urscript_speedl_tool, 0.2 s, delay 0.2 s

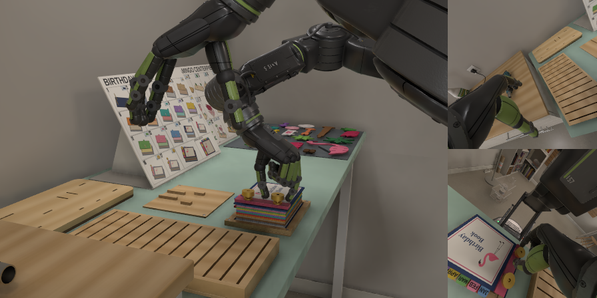R 109 286 850, -1 100 0, 95 0 -30, 18, tips 16 24 125, 15 69 126, 7 44 66, -10 41 59, -22 41 53. L -38 92 557, 0 100 0, 96 0 -29, 96, tips 15 12 123, 21 -106 124, 4 -106 125, -13 -107 122, -28 -104 102. Base. Camera 331, 0 23 97, 100 -2 0

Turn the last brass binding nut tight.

speedl(in_tool([0.005, -0.002, -0.002, 0.01, 0.02, -2.17]), a=5) # right
rq_move(215) # right
set_thumb([-0.001, 0.004, -0.005]) # right
set_index([0.000, 0.000, 0.000]) # right
set_middle([0.002, -0.001, 0.005]) # right
set_ring([0.000, -0.002, 0.005]) # right
set_little([0.000, 0.002, 0.005]) # right
speedl(in_tool([0.000, 0.000, 0.000, 0.00, 0.00, 0.00]), a=5) # left
rq_move(0) # left
set_thumb([0.000, 0.000, 0.000]) # left
set_index([0.000, 0.000, 0.000]) # left
set_middle([0.000, 0.000, 0.000]) # left
set_ring([0.000, 0.000, 0.000]) # left
set_little([0.000, 0.000, 0.000]) # left
set_base([0.000, 0.000, 0.00])
